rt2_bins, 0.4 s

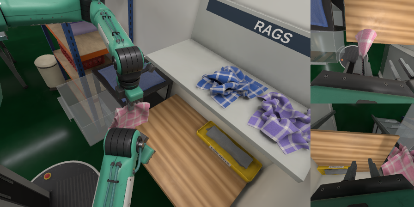R 508 -132 1026, 35 24 -90, -56 83 0, 34. L 502 17 1095, 0 0 -100, 20 -98 0, 3. Base. Camera 411 -364 1575, 30 58 -76, 93 -36 9

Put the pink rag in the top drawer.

0 144 130 128 128 129 124 177 128 128 128 128 128 128 255 111 118 132
